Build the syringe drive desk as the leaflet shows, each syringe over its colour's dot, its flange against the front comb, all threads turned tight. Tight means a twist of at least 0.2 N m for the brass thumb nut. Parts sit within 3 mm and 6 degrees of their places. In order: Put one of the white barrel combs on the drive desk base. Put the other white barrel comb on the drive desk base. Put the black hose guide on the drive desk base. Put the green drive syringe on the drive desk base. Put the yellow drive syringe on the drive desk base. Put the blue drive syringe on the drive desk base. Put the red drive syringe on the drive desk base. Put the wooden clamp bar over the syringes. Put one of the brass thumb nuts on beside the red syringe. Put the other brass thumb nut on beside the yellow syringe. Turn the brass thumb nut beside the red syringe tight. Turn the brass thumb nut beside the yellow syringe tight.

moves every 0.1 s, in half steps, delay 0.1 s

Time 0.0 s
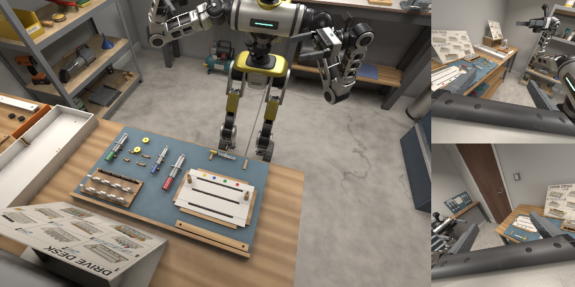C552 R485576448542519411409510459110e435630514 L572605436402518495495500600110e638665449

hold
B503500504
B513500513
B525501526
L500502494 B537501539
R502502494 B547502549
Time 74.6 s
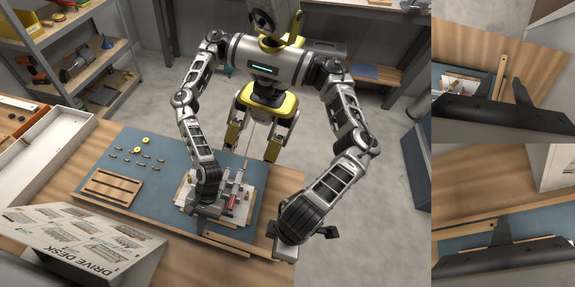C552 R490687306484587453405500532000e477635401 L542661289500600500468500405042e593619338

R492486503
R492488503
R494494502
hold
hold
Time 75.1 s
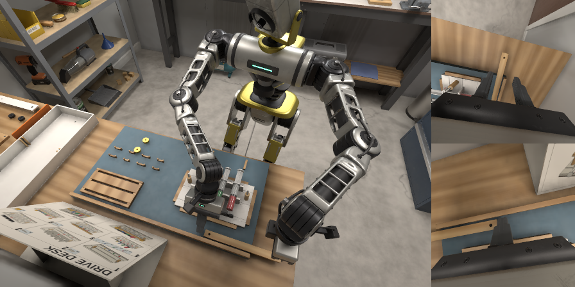C552 R489685307484587453405500532000e475634401 L542661289500600500468500405042e593619338

hold
R500478500 L492522503
R496456504 L482546505
R478450526504502500500 L473568510
R458460553510502497540 L467578510500502500500
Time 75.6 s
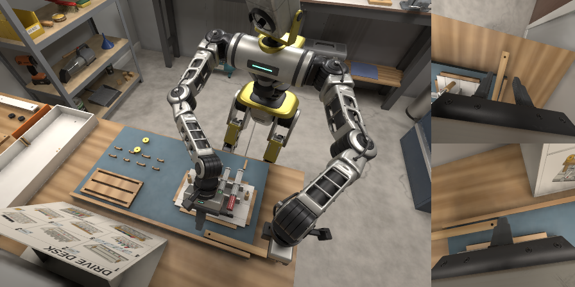C552 R487677309484587454405500532000e471631402 L539670290500600500468500405042e592623339

R441476570514500495540 L467582512
R433494581516500495540 L471576510
R432502585516500495540 L484562505
R434504585516500495540 L494546502
R434504585516500495540 L500524500
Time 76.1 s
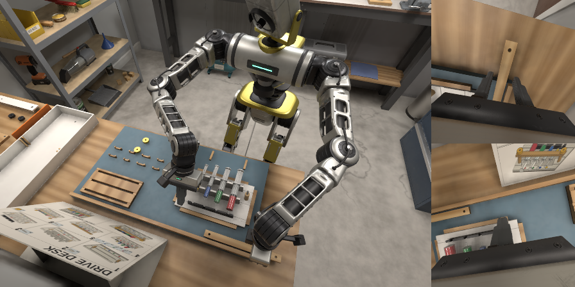C552 R470674330488593465405500533028e452630417 L533688292500600500467500406042e586631341

R432502585516500495516 L500508502500500500460
R432502585516500495500 L500498500500500500460
R432502585516500493500 L500498500500500500466
R434502583516500493500
R434502583516500495500
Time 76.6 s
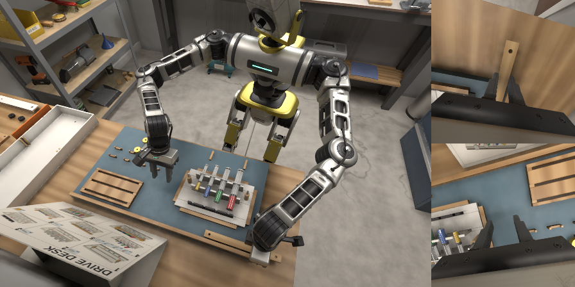C552 R452675353493597478405500532044e439630434 L533689292500600500467500406021e586632341

R434502583516500495500
R434500585516500495500
R434500583516500495500
R434500583516500495500
R433500581514500495500
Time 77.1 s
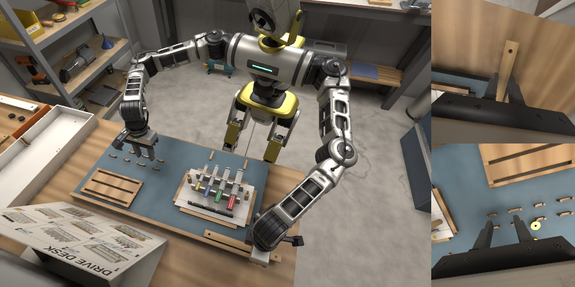C552 R433675375497600492405500532044e432628452 L533689292500600500467500406021e586632341

R437500577514500497500
R452500561512500497500
R469500542508500497500
R483500521e497488514
Re498490504
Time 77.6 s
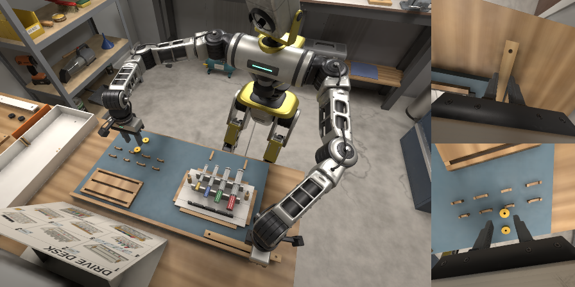C552 R422675389500600500405500532044e430626461 L533689292500600500467500406021e586632341

hold
hold
hold
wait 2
L500476500
L498450500500502500500
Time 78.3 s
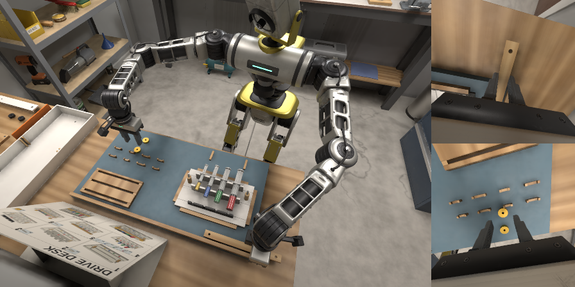C552 R422675389500600500405500532044e430625461 L533687292500600500467500406021e587631340

L494428506500510500500
L491424513500520500500
L484438523500538500500
L476462534500554500500
L469482540500566500500
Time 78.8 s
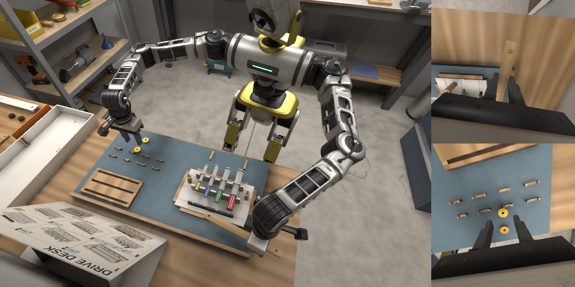C552 R422675389500600500405500532044e430625461 L529671297500600499443499418021e587624339

L465490545502574500500
L463494549502580500500
L463496551500582500500
L463496549500582500500
L463494549500580500500
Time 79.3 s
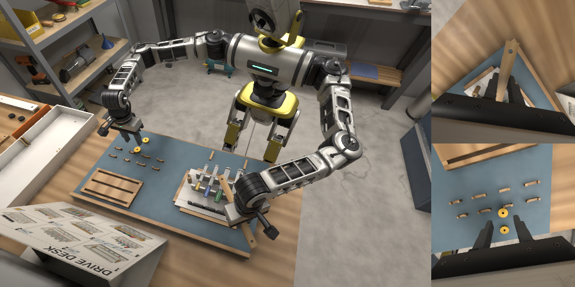C552 R422675389500600500405500532044e430625461 L519669310500600500402500479021e584624340

L463496549500580500500
L463496551500582500500
L463496551502582500500
L463496549502582502500
L463496549500582502500
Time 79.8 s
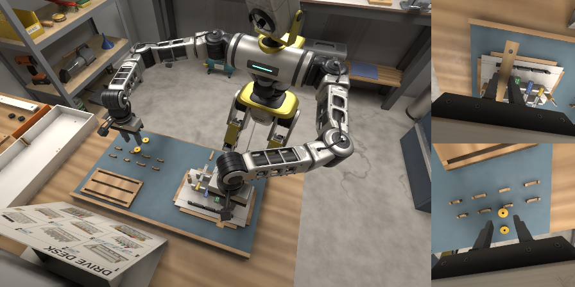C552 R422675389500600500405500532044e430625461 L509668323500600501415500553021e578623341

L463496549500582500500
L463496551500580500500
L463494549500580500500
L463494549500582500500
L463496549500582500500
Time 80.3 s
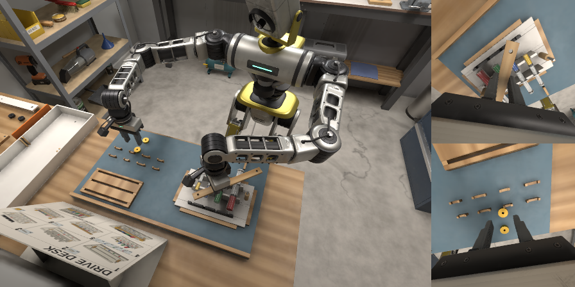C552 R422675389500600500405500532044e430625461 L499666337500600500476500597021e570621345

L463496549500580500500
L467498544500572500500
L476508530502552502500
L487518517502530502500
L496516506500512500500
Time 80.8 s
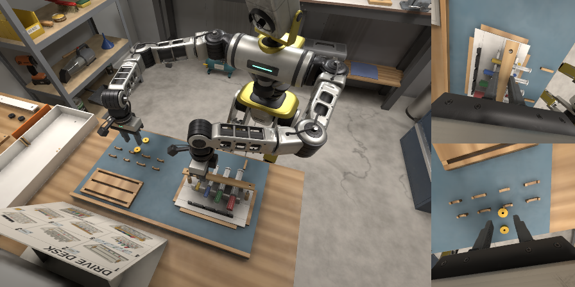C552 R422675389500600500405500532044e430625461 L492668346500600501531499595021e564621348

hold
hold
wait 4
L500504498
L500510498
L500514498
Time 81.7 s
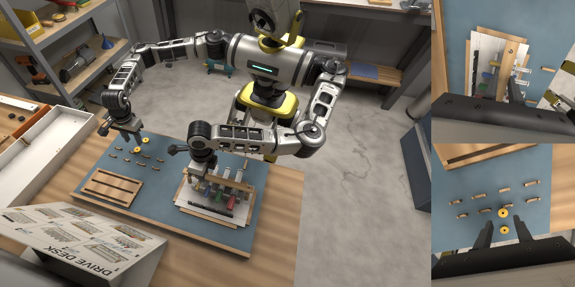C552 R422675389500600500405500532044e430625461 L492669346500600500532500595021e564622348

L500512500
L500510500
L500510500
L500508500
hold
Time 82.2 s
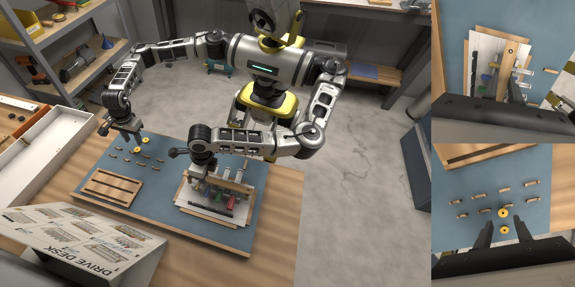C552 R422675389500600500405500532044e430625461 L492672346500600500532500595021e564623348

hold
hold
L500508500
L500516500
L500518500
L500516498
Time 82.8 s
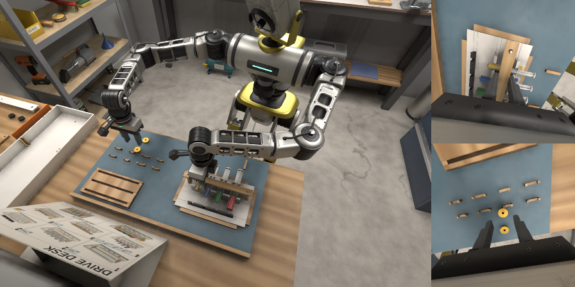C552 R422675389500600500405500532044e430625461 L492675346500600500532500595021e564625348

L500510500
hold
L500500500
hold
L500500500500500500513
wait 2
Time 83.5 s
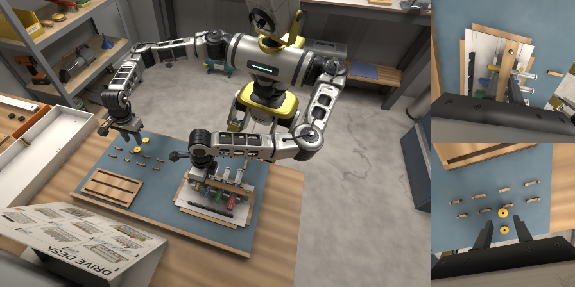C552 R422675389500600500405500532044e430625461 L492676346500600500532500595034e564625348

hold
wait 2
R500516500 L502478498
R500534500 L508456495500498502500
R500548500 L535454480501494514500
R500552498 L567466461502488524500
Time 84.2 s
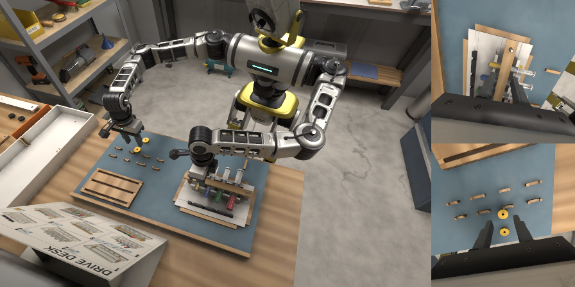C552 R422679389500600500405500532044e430627461 L493670345498600500531501595034e569623345

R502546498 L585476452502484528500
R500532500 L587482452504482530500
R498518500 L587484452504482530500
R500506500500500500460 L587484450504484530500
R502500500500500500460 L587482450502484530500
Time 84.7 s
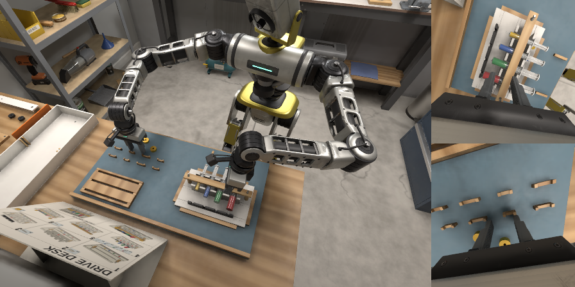C552 R422689389500600500405500532044e431630461 L516664333471596499516505599034e606627339

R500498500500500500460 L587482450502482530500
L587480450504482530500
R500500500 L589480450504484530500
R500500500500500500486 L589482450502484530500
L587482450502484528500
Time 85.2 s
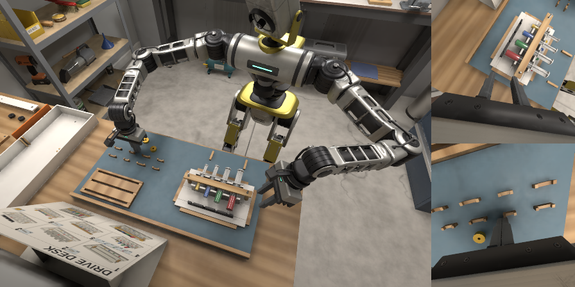C552 R422688389500600500405500532000e431630461 L540659319445584495498505600034e638628349

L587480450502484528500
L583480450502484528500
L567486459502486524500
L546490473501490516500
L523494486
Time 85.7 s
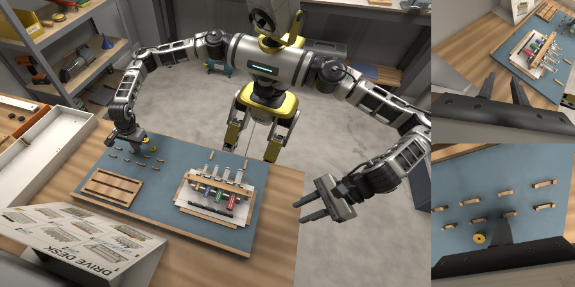C552 R422688389500600500405500532000e431630461 L561655307428568487483501599034e655624362

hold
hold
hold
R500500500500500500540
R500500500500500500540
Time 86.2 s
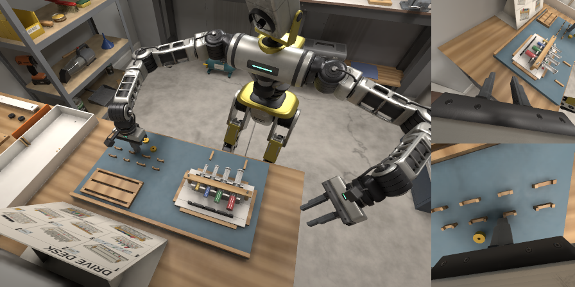C552 R422688389500600500405500532003e431630461 L563654306427567486482501598034e655624362

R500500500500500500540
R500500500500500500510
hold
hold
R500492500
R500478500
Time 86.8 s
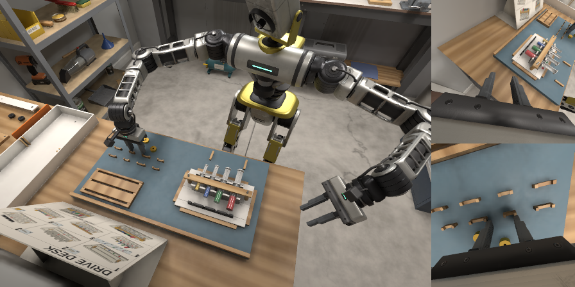C552 R422688389500600500405500532044e431630461 L563654306427567487482501598034e655624362

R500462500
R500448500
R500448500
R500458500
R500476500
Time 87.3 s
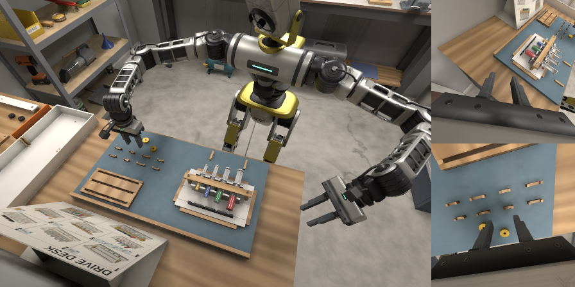C552 R422676389500600500405500532044e430626461 L563654306427567487482501598034e655624362

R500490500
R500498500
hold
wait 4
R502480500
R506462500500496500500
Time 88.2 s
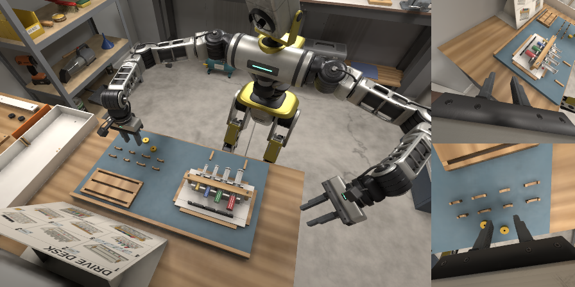C552 R422674389500600500405500532044e430625461 L563654306427567487482501598034e655624362

R518470501500484500500
R530490502500470500500
R536506502500464500500
R538514501500464500500
R538518503502464500500
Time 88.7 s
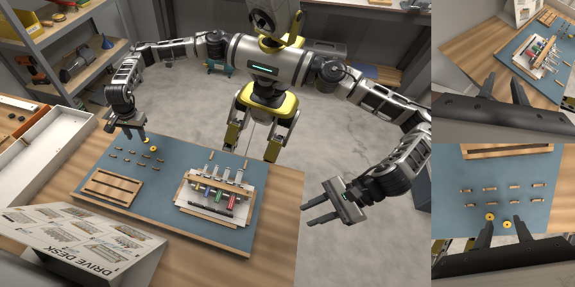C552 R429670389500600500401500511044e430625461 L563654306427567487482501598034e655624362

R538518503500466500500
R536518502500468500500
R528514502500472500500
R516508501500484498500
hold
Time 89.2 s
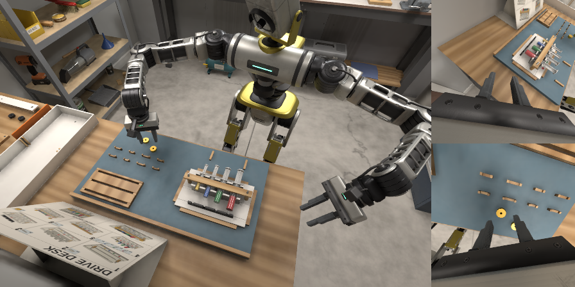C552 R438674390499600500402499481044e430626462 L563654306427567487482501598034e655624362

R500500500
R500500498500500500500
hold
R500500500
hold
